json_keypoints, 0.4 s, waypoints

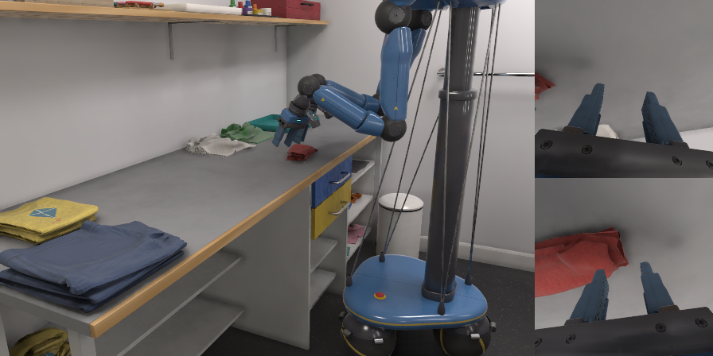R 431 159 889, 28 7 -96, -12 99 4, 42. L 425 327 911, 45 0 -89, 34 92 17, 50. Base. Camera -278 1806 1273, 44 -85 -29, -89 -45 -2
{"right": {"points": [397.0, 150.6, 1004.0, 434.4, 128.5, 887.8, 426.8, 190.3, 890.3]}, "left": {"points": [370.9, 327.1, 1017.9, 437.0, 359.4, 916.9, 413.0, 295.0, 904.7]}, "base": [0.0, 0.0, 0.000]}

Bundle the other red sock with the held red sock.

{"right": {"points": [400.2, 64.2, 1015.3, 434.8, 34.4, 899.5, 440.8, 100.8, 903.4]}, "left": {"points": [371.0, 327.1, 1017.9, 437.1, 359.4, 916.9, 413.2, 295.0, 904.7]}, "base": [0.0, 0.1, 0.000]}
